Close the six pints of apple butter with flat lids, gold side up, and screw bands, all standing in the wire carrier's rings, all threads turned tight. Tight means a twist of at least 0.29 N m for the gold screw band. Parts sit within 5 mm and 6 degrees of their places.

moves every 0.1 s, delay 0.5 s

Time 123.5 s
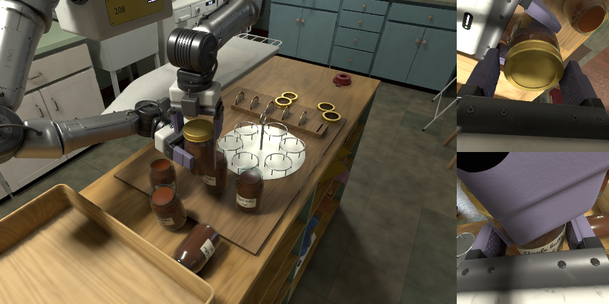C539 R482614392579515441440500420072e385585369 L479600394500600500598500478077e508546470

L500500500500452500500
L500499500500447499500
L500500500500444500500e500501500
L500500499499443500500
L501500499499443499500
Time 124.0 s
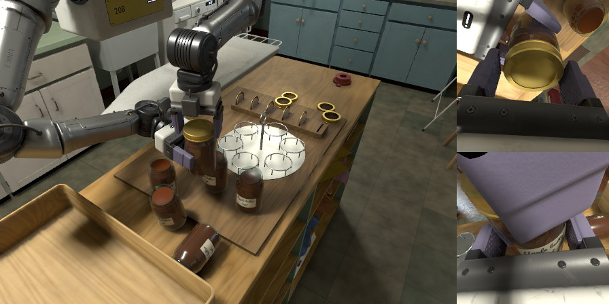C539 R482614392579515441440500420072e385585369 L479600394500600500600500493077e508546470

L500500500500443499500
L500500500500443500500e499502499
L500499499500443500500
L501499499499443500500
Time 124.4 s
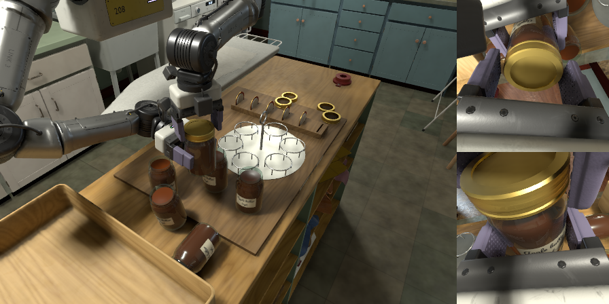C539 R481615392579515441440500420072e385585369 L479600394500600501577499564077e508546470

L500500499499443500500
L500501500500444500500e500503501
L500500500500444500500
L501499500500443499500
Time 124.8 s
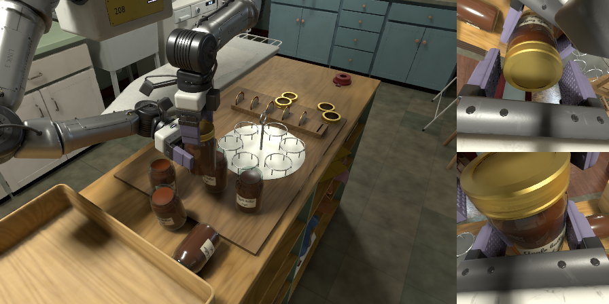C539 R481614392579515441440500420072e385584369 L479600394501600501506499600077e507547470

L501500500500443500500e500503501
L500500499500443500500
L500500500500443500500
L500500500500443499500
